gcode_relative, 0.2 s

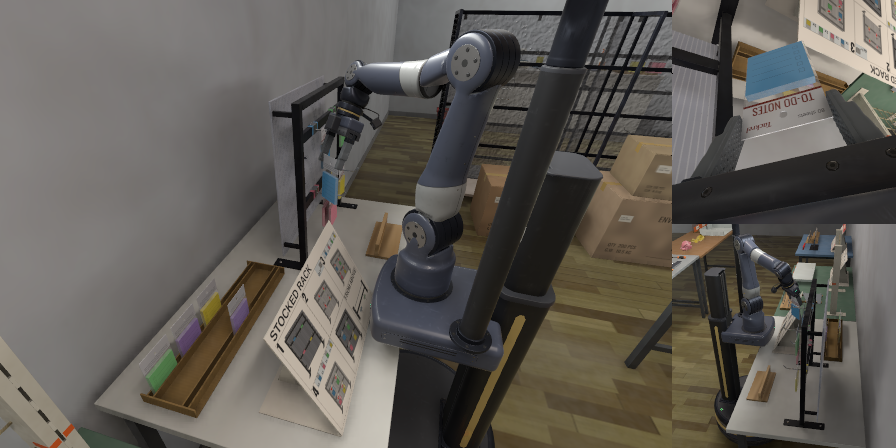R 350 -98 420, 25 37 -90, -74 67 8, 81. Base. Camera 87 706 749, 25 -81 -53, -95 -30 1

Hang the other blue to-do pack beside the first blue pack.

G91 G1 X-22.9 Y-48.1 Z0.6 A0.5 B2.1 C-14.1 S76.9
